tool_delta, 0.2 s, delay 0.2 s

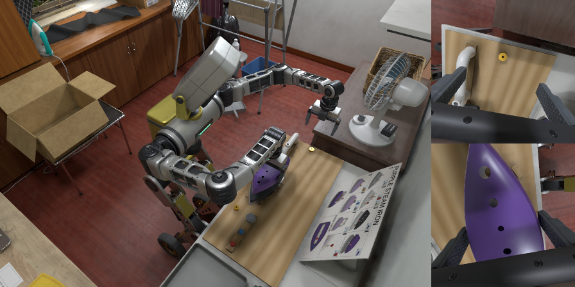R 208 930 696, 0 100 0, -81 0 59, 104. L 466 895 922, 0 100 0, 81 0 -58, 110. Base. Camera 1065, 0 74 68, 100 0 0

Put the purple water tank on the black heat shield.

R486512523500500500490 B500500500
